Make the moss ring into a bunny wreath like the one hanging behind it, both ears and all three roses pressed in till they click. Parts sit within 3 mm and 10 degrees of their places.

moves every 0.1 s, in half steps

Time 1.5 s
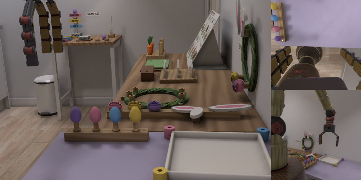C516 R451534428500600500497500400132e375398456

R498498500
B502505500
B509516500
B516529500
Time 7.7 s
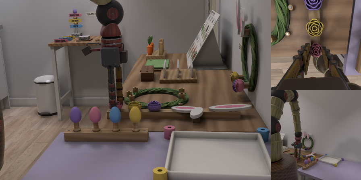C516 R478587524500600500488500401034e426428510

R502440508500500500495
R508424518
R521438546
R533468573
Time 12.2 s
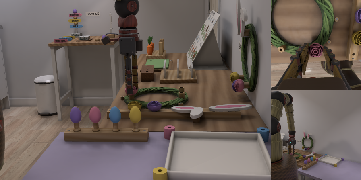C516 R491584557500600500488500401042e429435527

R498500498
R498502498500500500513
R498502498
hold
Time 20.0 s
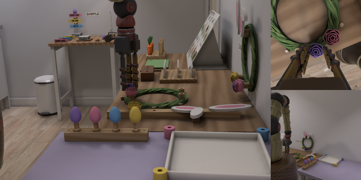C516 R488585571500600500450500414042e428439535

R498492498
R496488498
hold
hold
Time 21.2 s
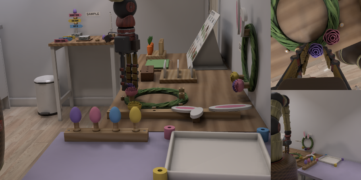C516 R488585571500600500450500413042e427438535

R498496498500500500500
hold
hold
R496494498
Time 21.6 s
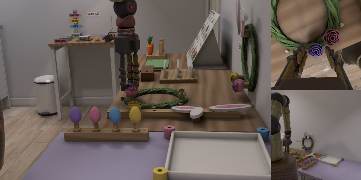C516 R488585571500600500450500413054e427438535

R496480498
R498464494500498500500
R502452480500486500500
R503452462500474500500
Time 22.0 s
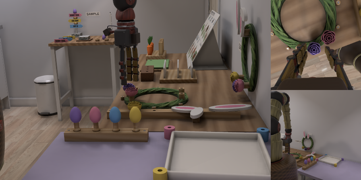C516 R489578569500600500456500410054e425434533

R503470442500468500500
R505488428500466500500
R507498422500464500500
R507498424500464500500
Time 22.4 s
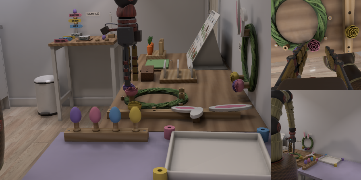C516 R490576553500600500481500402054e425430525

R505496424500464500500
R505496424500464500500
R505498422498464500500
R507500424498464500500
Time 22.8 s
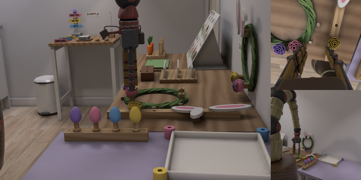C516 R492576537500600500509500400054e426428516

R507508426500466500500
R505514430500468500500
R503516446498476500500
R501512466498488500500
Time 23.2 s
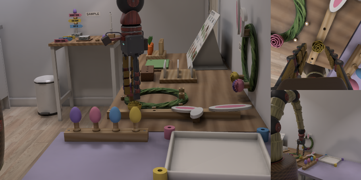C516 R494580524499600500529500404054e429429509

R498506484
R498498494500500498500
hold
hold
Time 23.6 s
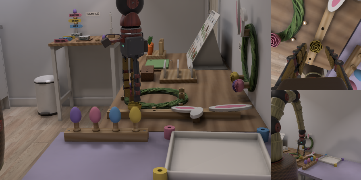C516 R494580523500600500530500405054e429429508

R498514500
R498532500500500500490
R498534498
R500524498
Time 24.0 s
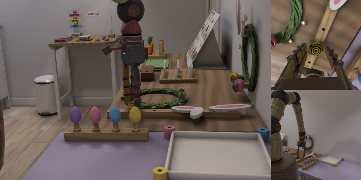C516 R494587523500600500530500405052e432433508

R498512498
hold
hold
R498496498500500500486
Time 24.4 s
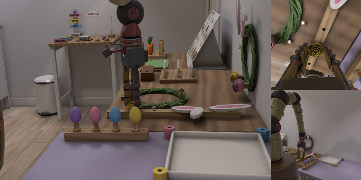C516 R494588523500600500530500405043e433434509

hold
hold
hold
hold
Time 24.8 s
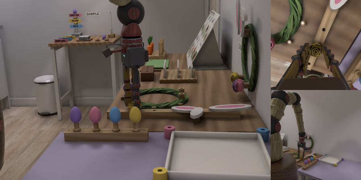C516 R494588523500600500530500405037e433434509

hold
R496494498
R498480498
R498462502
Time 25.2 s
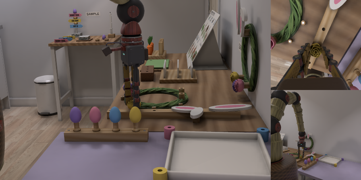C516 R494585523500600500530500405034e432433508

R500436512500500500495
R500422528
R501440560
R502474590
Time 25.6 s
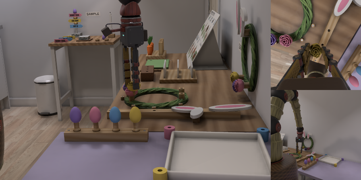C516 R494573532500600500530500405034e426426511

R504494604
R506496606
R502496604
R500496602
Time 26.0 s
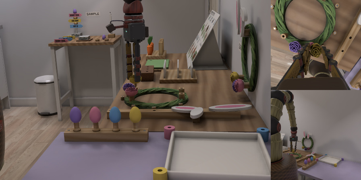C516 R495573556499600499530499405033e426430523

R502496602502502498500
R502498602
R502508596
R503516586
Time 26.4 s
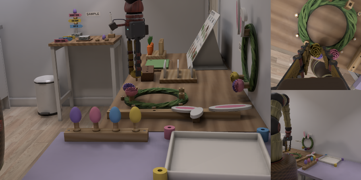C516 R496574579500600499529499404033e427436535

R501520560
R499514534
R498504512
R498498500
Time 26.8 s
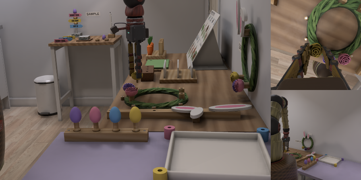C516 R496578586500600499529500404037e428441541

hold
hold
hold
hold
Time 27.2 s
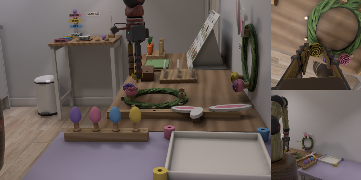C516 R497578586500600500529500404040e428441541

R492500496
R486504494
R486506496500498500500
R492506496
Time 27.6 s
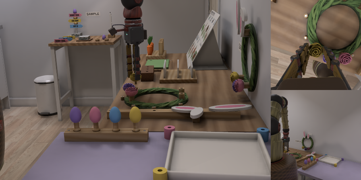C516 R495579585500600500530500405041e428441541

R494510496
R496512498
R498512498
R498512498
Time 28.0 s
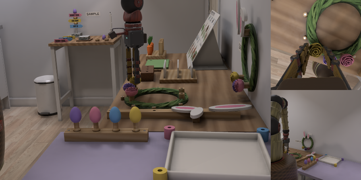C516 R495583585500600500530500405041e429443541

R498514498
R498516498
R498516498
R498514498
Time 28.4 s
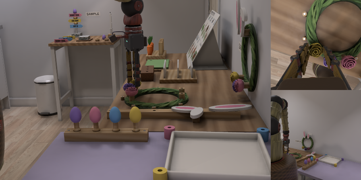C516 R494585585500600500530500405042e430445542

R498514498
hold
R498506498
R498498498
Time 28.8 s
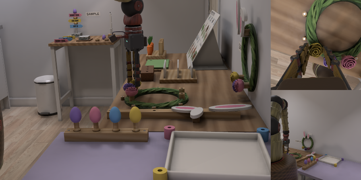C516 R494585585500600500530500405042e430446542

R498492498
R498488498
hold
R496490498
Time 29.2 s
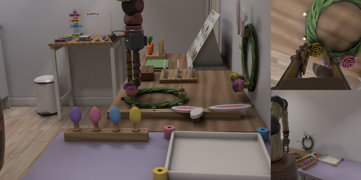C516 R495585585499600500530500405042e429444542

hold
hold
hold
R498500498
R498502498500500500513
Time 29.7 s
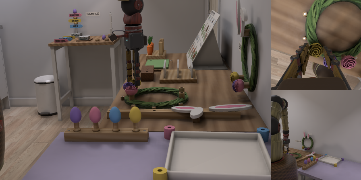C516 R494585585499600500530500405042e429444541

R498500498
hold
R498496498
hold
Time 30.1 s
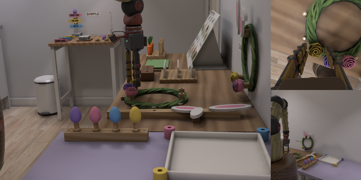C516 R494585585499600500530500405055e430445542

hold
R498494498
R498480498
R500464494
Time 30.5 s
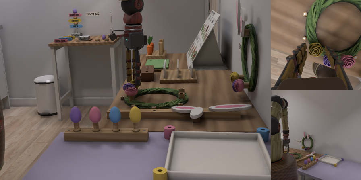C516 R495583585499600500530500405055e429444541

R510454474500506500497
R521456448500512500500
R533474427500514500500
R542494413500516500500
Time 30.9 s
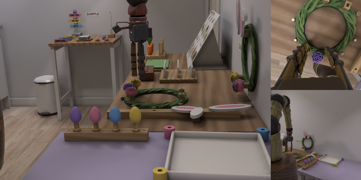C516 R500576573499600500521500402052e430439535

R544502409500516500500
R544502409500516500500
R542500409498516498500
R542500409498516498500
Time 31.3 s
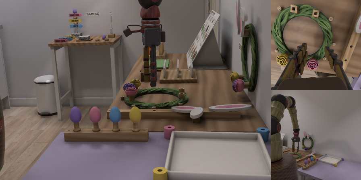C516 R511578553500600500509500400052e435440524

R544500409500516500500
R544502407500516500500
R544506407498516498500
R542506411498516498500
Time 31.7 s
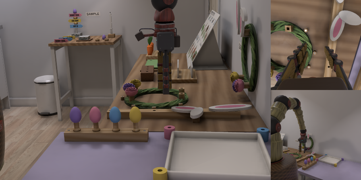C516 R521579533500600500497500400052e441442514

R537514417498516498500
R533522427500514500500
R523522448500508500500
R513516470
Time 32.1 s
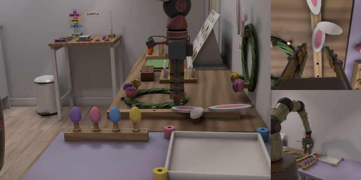C516 R528584519499600501488500401052e446448506

R502506486
hold
hold
hold
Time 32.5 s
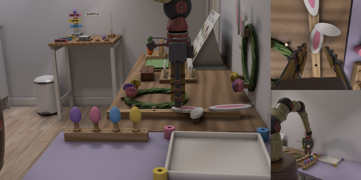C516 R528585518500600500489500401052e447449505

hold
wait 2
R498498500
hold
hold
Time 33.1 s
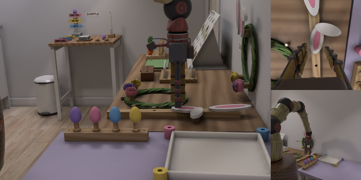C516 R528585518499600500489500401052e447449505

hold
R498506496500502498500
R496516496500502498490
R496520498
R498514498
